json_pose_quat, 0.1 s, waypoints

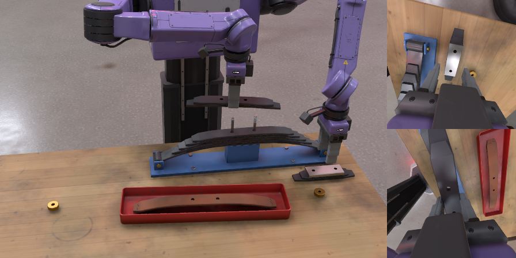R 377 24 224, -1 -1 -100, 97 -24 -1, 40. L 482 277 85, -1 0 -100, 100 -5 -1, 54. Base. Camera 1517 -308 894, -82 16 -55, 19 98 0
{"right": {"position": [0.377, 0.024, 0.224], "rotation": [0.002, -0.787, -0.617, 0.007], "gripper": 0.040}, "left": {"position": [0.482, 0.277, 0.085], "rotation": [0.003, -0.724, -0.690, 0.003], "gripper": 0.054}, "base": [0.000, 0.000, 0.000]}

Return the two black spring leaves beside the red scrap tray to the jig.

{"right": {"position": [0.373, 0.057, 0.201], "rotation": [0.001, -0.742, -0.670, 0.000], "gripper": 0.030}, "left": {"position": [0.482, 0.275, 0.070], "rotation": [-0.001, -0.727, -0.687, -0.003]}, "base": [0.000, 0.000, 0.001]}
